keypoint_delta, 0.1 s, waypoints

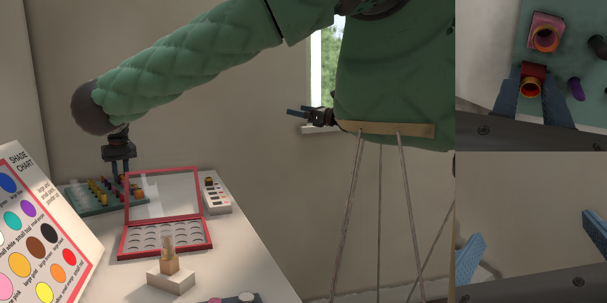R 263 152 1445, -79 -17 58, 59 -1 80, 110. L -397 339 1271, -7 99 12, -86 0 -51, 24. Base. Camera 1155, -1 20 98, 100 5 0

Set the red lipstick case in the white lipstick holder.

R500498500499504500499504500 L499469501506500503496501496 B500500500
